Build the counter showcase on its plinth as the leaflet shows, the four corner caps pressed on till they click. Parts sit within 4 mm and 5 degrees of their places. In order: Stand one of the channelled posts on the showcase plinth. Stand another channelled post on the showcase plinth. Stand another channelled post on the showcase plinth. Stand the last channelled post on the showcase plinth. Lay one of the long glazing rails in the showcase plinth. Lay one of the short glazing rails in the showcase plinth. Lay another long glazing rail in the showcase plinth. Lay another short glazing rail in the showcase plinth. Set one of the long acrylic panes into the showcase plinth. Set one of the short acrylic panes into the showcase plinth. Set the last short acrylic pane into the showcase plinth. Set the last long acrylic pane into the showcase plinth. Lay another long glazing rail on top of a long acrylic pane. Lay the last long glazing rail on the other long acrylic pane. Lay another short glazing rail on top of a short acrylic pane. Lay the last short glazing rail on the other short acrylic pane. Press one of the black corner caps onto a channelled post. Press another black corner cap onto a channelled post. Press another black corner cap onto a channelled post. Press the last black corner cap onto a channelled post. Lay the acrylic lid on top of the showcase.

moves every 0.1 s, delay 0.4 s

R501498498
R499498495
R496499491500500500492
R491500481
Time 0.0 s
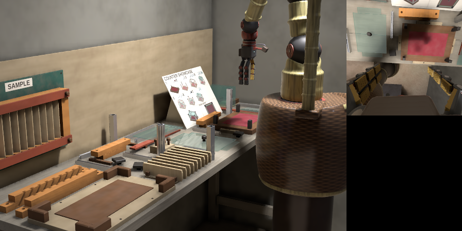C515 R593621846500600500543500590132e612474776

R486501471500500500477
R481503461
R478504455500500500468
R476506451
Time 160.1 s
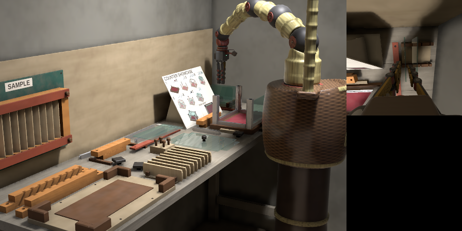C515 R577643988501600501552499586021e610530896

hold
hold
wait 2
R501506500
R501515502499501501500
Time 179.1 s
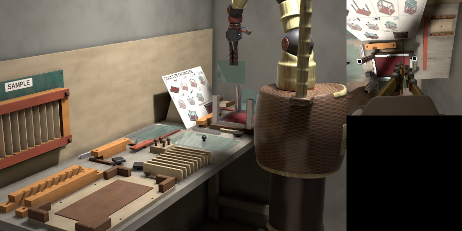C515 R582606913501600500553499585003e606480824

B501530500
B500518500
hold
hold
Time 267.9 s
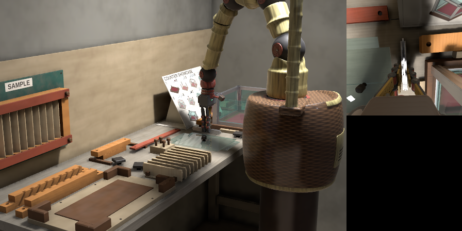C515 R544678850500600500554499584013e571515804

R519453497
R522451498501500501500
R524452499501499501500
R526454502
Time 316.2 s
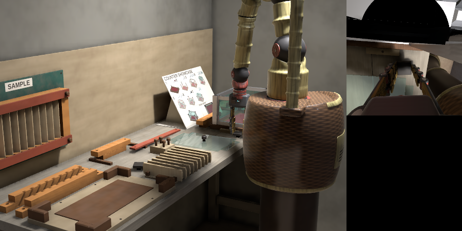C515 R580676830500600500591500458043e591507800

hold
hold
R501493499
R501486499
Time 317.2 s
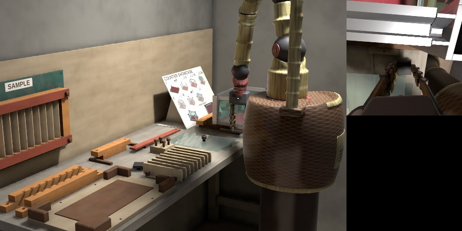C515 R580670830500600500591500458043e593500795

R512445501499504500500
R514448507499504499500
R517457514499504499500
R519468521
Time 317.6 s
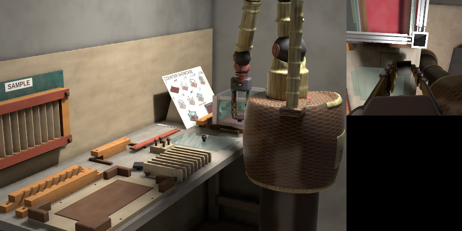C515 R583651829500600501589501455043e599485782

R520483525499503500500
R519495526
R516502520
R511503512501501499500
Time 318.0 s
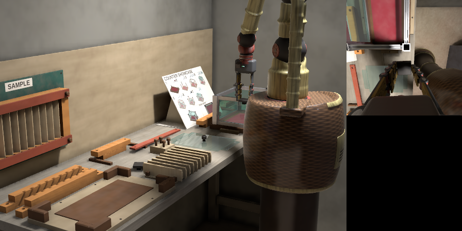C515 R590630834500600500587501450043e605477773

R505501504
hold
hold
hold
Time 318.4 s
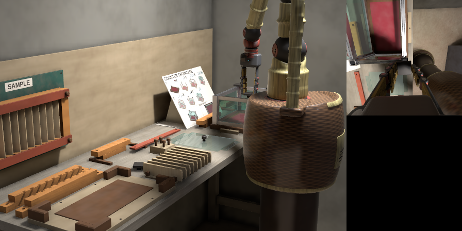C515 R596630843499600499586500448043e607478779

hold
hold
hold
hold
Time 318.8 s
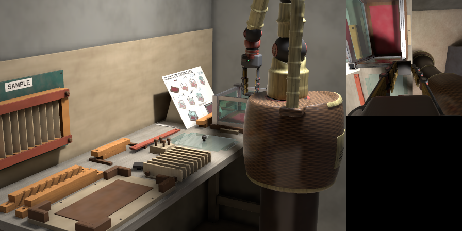C515 R596630843500600500585500448043e607479779

R501499499
R502500500
hold
hold
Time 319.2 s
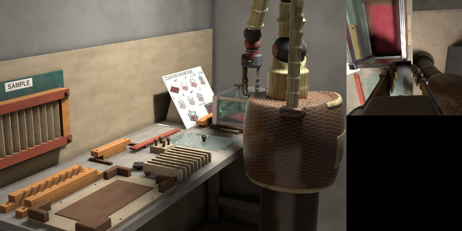C515 R596631843500600500585500448043e607479779

R500501499
R500504499
R500506499
R501505499
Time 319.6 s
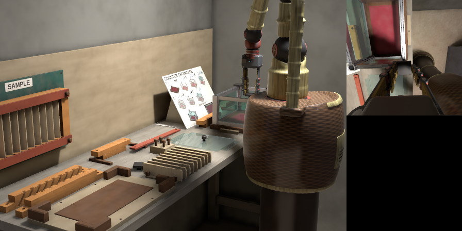C515 R597631844500600500585500448043e607479780

R501505499
R501505499
R500503498
R500501498
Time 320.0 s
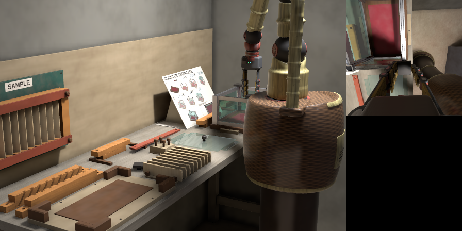C515 R596634844500600500585500448043e607480782

hold
hold
R501503498
R501505498
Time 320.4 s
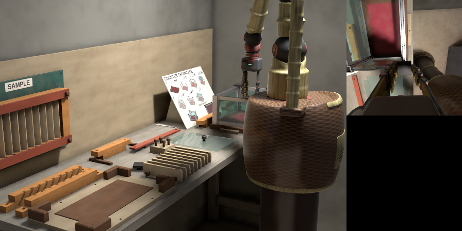C515 R596635844500600500585500448043e606481783

R501508498
R501511498
R501512498
R501513499
R501514499
Re499511498
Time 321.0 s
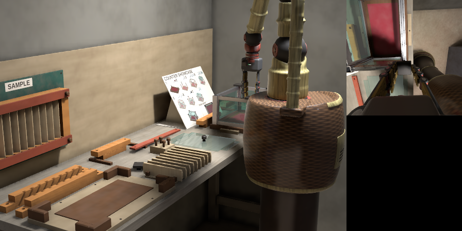C515 R596635844500600500585500448043e606481783

hold
hold
hold
R501510498
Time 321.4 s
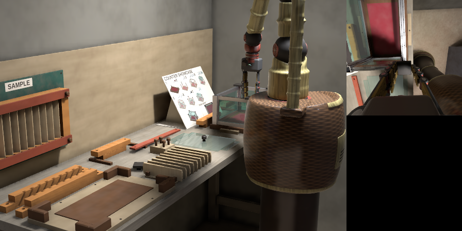C515 R596635844500600500585500448043e606482783

R501506498
R501502498
R501499499
R501497499
hold
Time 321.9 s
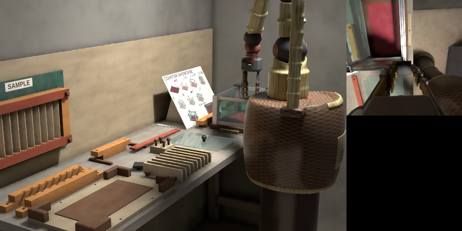C515 R596635844500600500585500448043e606482782

R501496498
hold
R501497498501500500500
hold
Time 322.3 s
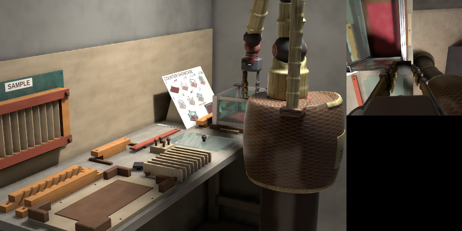C515 R596635844500600499585500448043e607482782

hold
R500499499
R500500499500500500515
hold
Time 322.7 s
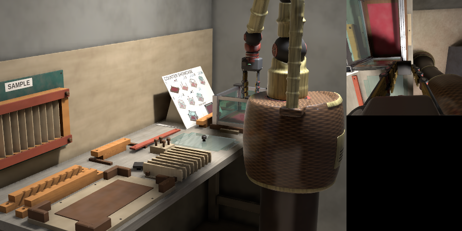C515 R597635844500600500585500448043e607481781

hold
hold
hold
R501499498
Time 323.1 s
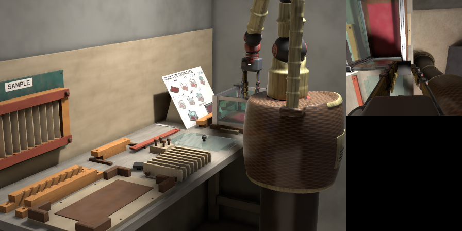C515 R596635844500600500585500448043e607482782

hold
hold
hold
hold
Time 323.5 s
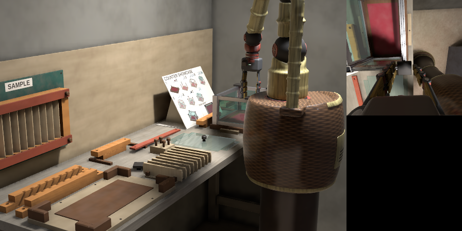C515 R596635844500600500585500448058e607482782

R500492498
R500486498
R499480497
R496479493500498500500
R490483488500496500500
R483491481500494500500
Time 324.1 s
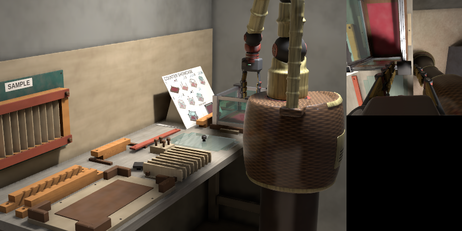C515 R596634844500600500585500448058e607480780

R475500473500491500500
R468505467500488500500
R463508463500485500500
R461508460500483501503
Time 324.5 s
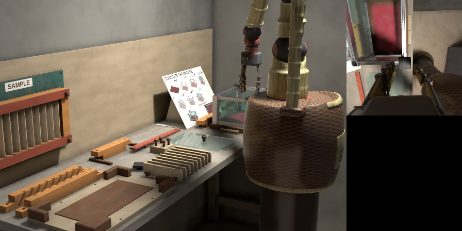C515 R592627840500600500588500452058e606477773

R460509459499482501500
R460509458499482501500
R459509459500481501500
R459509459500481501500
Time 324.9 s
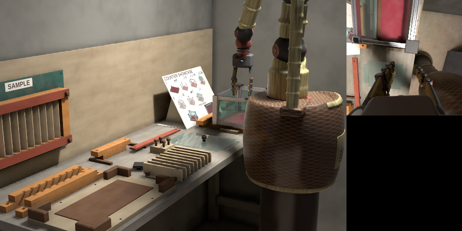C515 R580630828501600501595499468058e601476767

R459509460499480501500
R459509459498480501500
R459509460499480502500
R459509460499480502503
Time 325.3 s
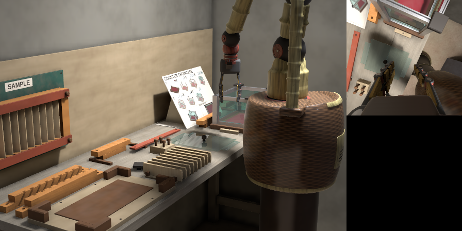C515 R563634811501600501600499493061e594477763

R460509460499480501500
R459509461499480501500
R459509462499479502500
R460509462499479502500
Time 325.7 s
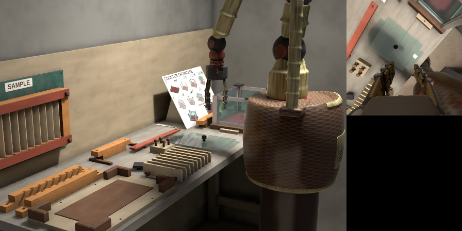C515 R546638795501600501598499521061e584479759

R460509461499480501500
R459509461499480501500
R459509461498480501500
R459509462498479501500
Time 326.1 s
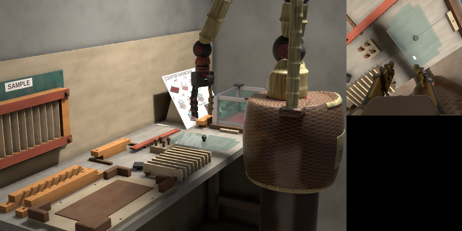C515 R527643777501600501586499552064e574482754

R459510462499480501500
R458510462499480501500
R458510462499480501500
R458511462499481501500
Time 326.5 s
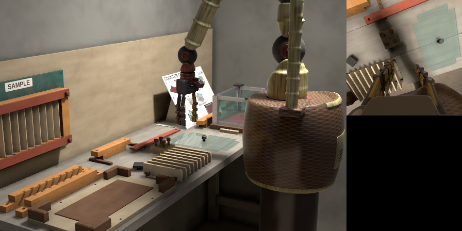C515 R512647763501600500570499571064e561487748

R459512462499482501500
R458512462499482502500
R459513463499482502500
R461514464499484501500
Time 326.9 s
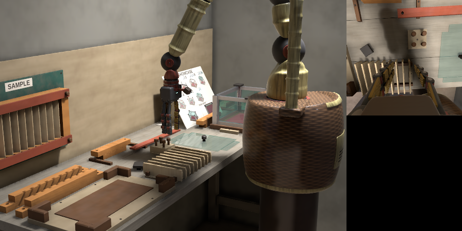C515 R492652746501600501544499590064e549494740

R465514468499486501500
R470514474499488501500
R479511482499492501500
R488507490499495501500
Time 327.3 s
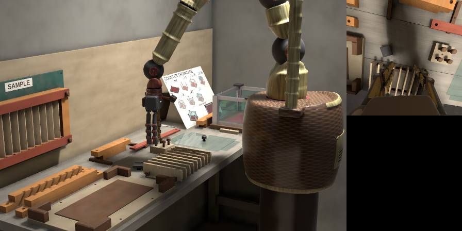C515 R475658730501600501521499598064e538504732

R495502496
hold
hold
hold
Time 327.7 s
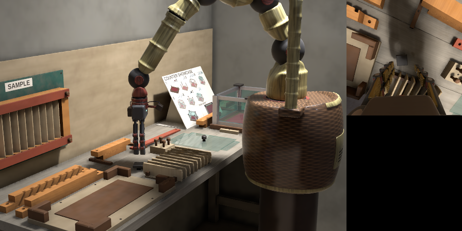C515 R466664722501600500510500600064e532511727

hold
hold
R501498501
R502498502
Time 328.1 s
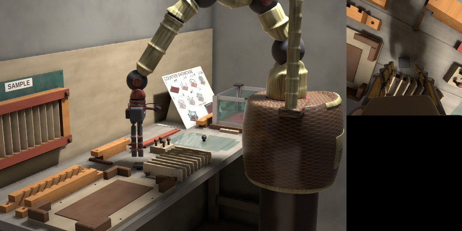C515 R465664722500600500508500600064e531512727

hold
hold
hold
hold
hold
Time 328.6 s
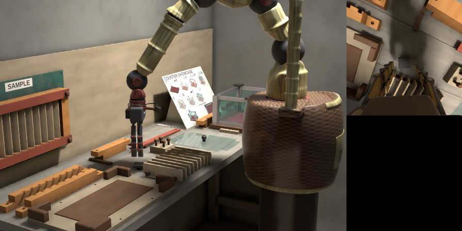C515 R465664722500600500508500600064e531512727

hold
R501506500
R501514499
R501520499
R500520500
R501519500
R502517500
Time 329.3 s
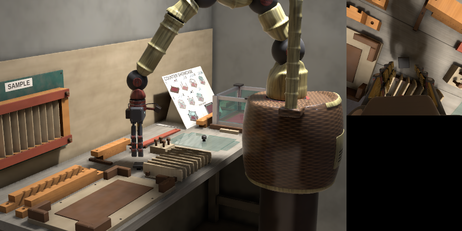C515 R465667722500600500508500600064e530514727

R501509500
hold
hold
R502498501500499500460
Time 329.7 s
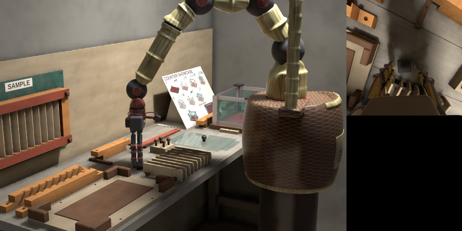C515 R465676721500600500508500600064e527520727

R502498501500499500460
R501498501500500500460
hold
hold
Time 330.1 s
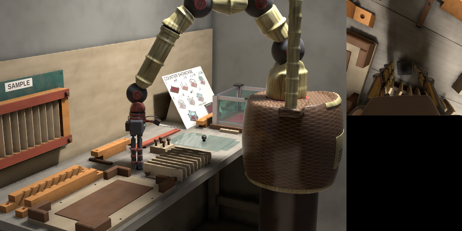C515 R465677721500600500508500600064e526521727

R502498500
R502498500500500501460
R502498500500500501460
R501498500500500500460
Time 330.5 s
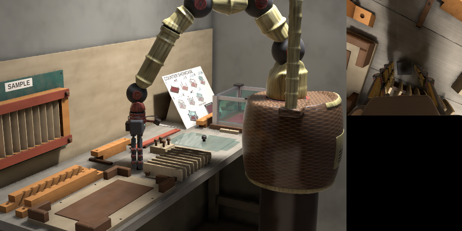C515 R465677722500600500508500600062e526521727

R501498500500500500490
R501498501500500500490
R502498501500500500490
hold
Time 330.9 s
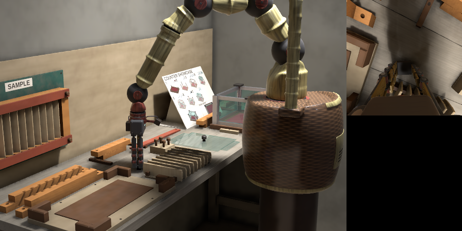C515 R465677722500600500508500600043e527521726

hold
hold
hold
hold
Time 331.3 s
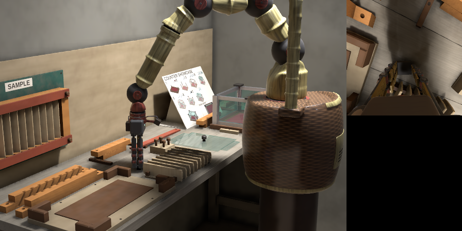C515 R465677722500600500508500600043e527521727

R501493500
R501486500
R501475501
R503468502
R506464507
R510464514
R515466524
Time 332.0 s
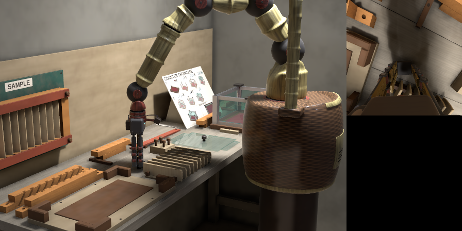C515 R465672722500600500508500600043e528517727

R521468533500501499500
R526473540500503499500
R528476544501504500500
R530480546501505500500
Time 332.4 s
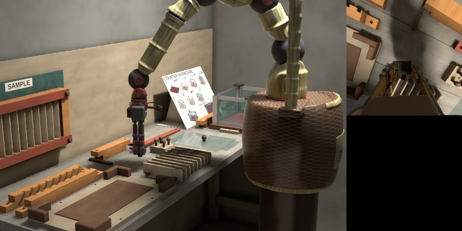C515 R467660725499600500508500600043e535506730

R531481547501506499500
R530483547501507499500
R530484548501507499500
R530486548501507499500
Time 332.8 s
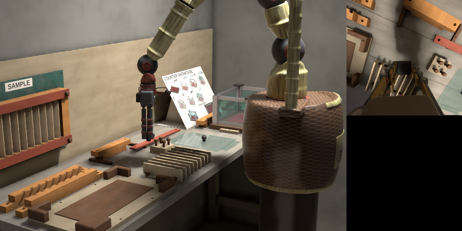C515 R477649742499600500512500599043e545496739

R531486548500508499500
R530487548501508500500
R530488549501508500500
R531489549501508499500
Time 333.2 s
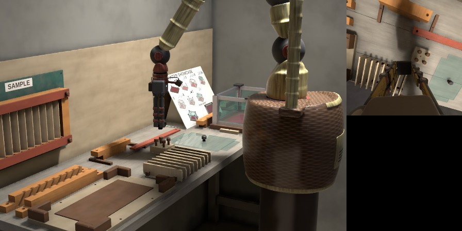C515 R490643761500600500521500598043e555489748

R530489549501508499500
R530489549501507499500
R530490550501507499500
R531490550501507500500
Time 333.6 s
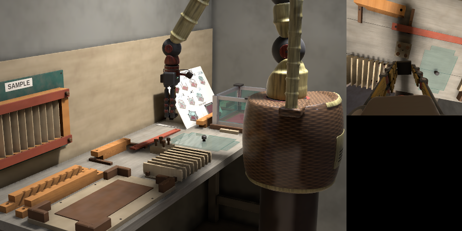C515 R502638780499600499532501595043e563485756

R530491550501507500500
R530491550501507499500
R530492550501507499500
R530492550501505499500
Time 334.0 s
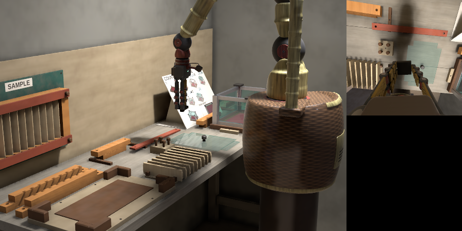C515 R515634802499600499543501590043e571483764

R530493549501503499500
R530494549
R530495549501501500500
R530495549
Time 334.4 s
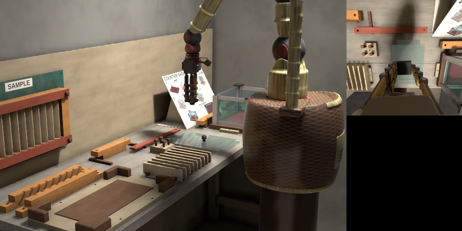C515 R526631820499600499550501586043e577482773

R530495549
R530497549
R529499547
R526500541
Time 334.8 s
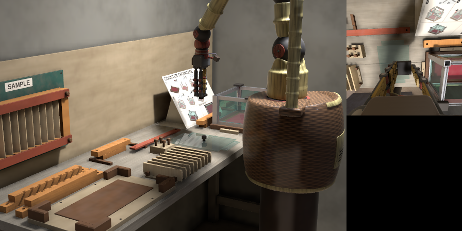C515 R538629840499600499552501585043e582484782

R522502534
R516503523
R510502514
R504501505
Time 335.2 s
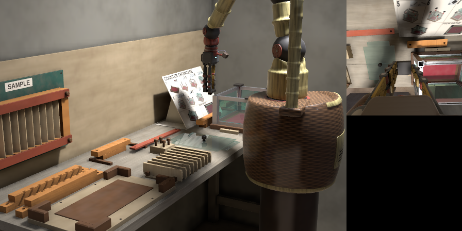C515 R550628860499600499552501585043e586488792

R501499501
hold
hold
hold
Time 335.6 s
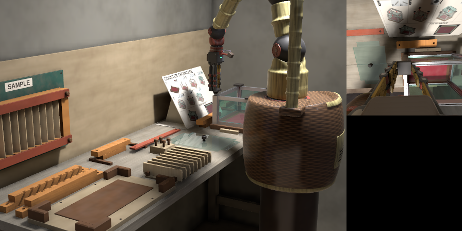C515 R556630869500600500552500585043e588490796

hold
R500498497
hold
hold
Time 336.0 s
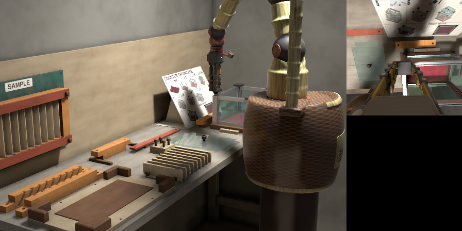C515 R556630869500600500552500585043e588490796

hold
R501498499
hold
hold
